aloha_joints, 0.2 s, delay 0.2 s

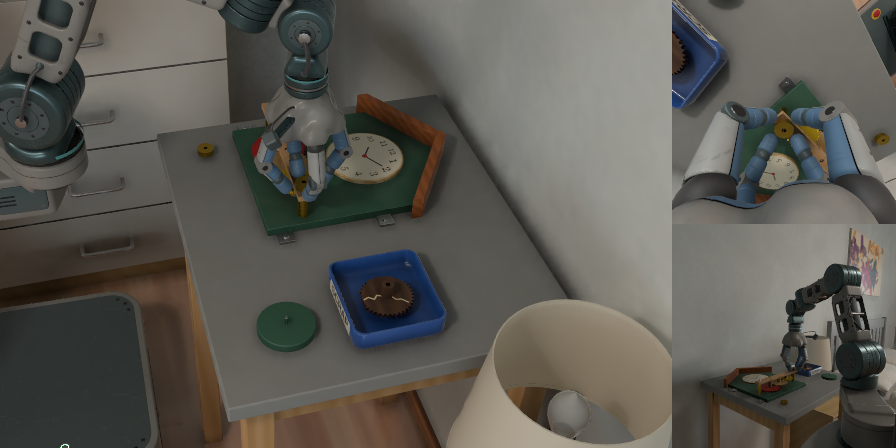R joints 55 -36 15 103 0 63 -113, 508 -251 69, 0 0 -100, -8 100 0, 33, tips 0 -26 157, 26 0 157, 0 26 157, -26 0 158. Torso joints 509. Base. Camera 256 -1266 937, 21 71 -67, 97 -25 4
[0.954, -0.635, 0.254, 1.798, -0.002, 1.093, -1.970, 0.21, 0.000, -0.026, 0.157, 0.026, 0.000, 0.157, 0.000, 0.026, 0.157, -0.026, 0.000, 0.158, 0.509, 0.000, 0.000, 0.000]

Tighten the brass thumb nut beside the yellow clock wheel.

[1.005, -0.709, 0.275, 1.772, 0.003, 1.100, -2.532, 0.16, 0.000, -0.022, 0.157, 0.022, 0.000, 0.157, 0.000, 0.022, 0.157, -0.021, 0.000, 0.158, 0.509, 0.000, 0.000, 0.000]
